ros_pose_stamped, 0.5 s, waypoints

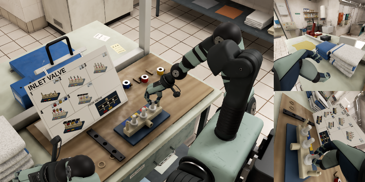R 426 -158 117, 1 0 -100, 86 51 1, 12, tips 12 27 104, 20 51 105, 5 52 105, -8 36 47. L 481 441 268, 63 -31 -71, -45 -89 0, 44, tips 13 -11 104, 19 -67 105, 5 -68 105, -8 -33 56. Camera -71 648 1060, 43 -59 -68, -81 -59 0
right_pose: {position: {x: 0.4260, y: -0.1581, z: 0.1172}, orientation: {x: 0.497, y: 0.868, z: 0.001, w: 0.005}}
right_gripper: {position: 0.0118}
right_thumb: {thumb_x: 0.0122, thumb_y: 0.0272, thumb_z: 0.1039}
right_index: {index_x: 0.0204, index_y: 0.0507, index_z: 0.1054}
right_middle: {middle_x: 0.0050, middle_y: 0.0524, middle_z: 0.1055}
right_ring: {ring_x: -0.0084, ring_y: 0.0357, ring_z: 0.0472}
left_pose: {position: {x: 0.4810, y: 0.4406, z: 0.2677}, orientation: {x: 0.901, y: -0.214, z: 0.368, w: 0.087}}
left_gripper: {position: 0.0442}
left_thumb: {thumb_x: 0.0130, thumb_y: -0.0108, thumb_z: 0.1041}
left_index: {index_x: 0.0194, index_y: -0.0674, index_z: 0.1052}
left_middle: {middle_x: 0.0055, middle_y: -0.0677, middle_z: 0.1052}
left_ring: {ring_x: -0.0082, ring_y: -0.0335, ring_z: 0.0556}

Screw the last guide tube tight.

right_pose: {position: {x: 0.4273, y: -0.1594, z: 0.1172}, orientation: {x: 0.184, y: 0.983, z: -0.001, w: 0.004}}
right_gripper: {position: 0.0203}
right_thumb: {thumb_x: 0.0123, thumb_y: 0.0221, thumb_z: 0.1041}
right_index: {index_x: 0.0205, index_y: 0.0562, index_z: 0.1056}
right_middle: {middle_x: 0.0049, middle_y: 0.0575, middle_z: 0.1055}
right_ring: {ring_x: -0.0084, ring_y: 0.0349, ring_z: 0.0475}
left_pose: {position: {x: 0.4809, y: 0.4397, z: 0.2682}, orientation: {x: 0.901, y: -0.214, z: 0.368, w: 0.087}}
left_gripper: {position: 0.0443}
left_thumb: {thumb_x: 0.0133, thumb_y: -0.0103, thumb_z: 0.1041}
left_index: {index_x: 0.0194, index_y: -0.0673, index_z: 0.1052}
left_middle: {middle_x: 0.0055, middle_y: -0.0676, middle_z: 0.1052}
left_ring: {ring_x: -0.0082, ring_y: -0.0335, ring_z: 0.0557}
